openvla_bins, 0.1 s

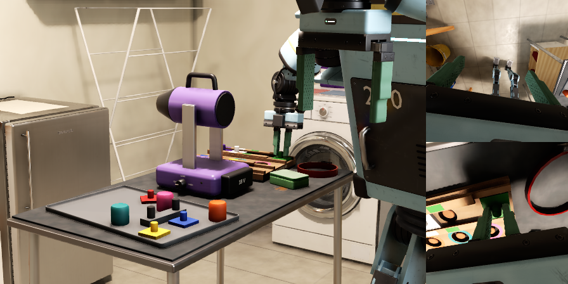R 207 30 2028, -7 99 9, 86 10 -50, 21. L 161 -45 847, -1 98 20, -61 -16 78, 110. Base. Camera 483, 0 -98 -20

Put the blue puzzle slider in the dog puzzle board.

125 128 129 128 128 128 69 128 128 128 128 128 128 255 128 128 128
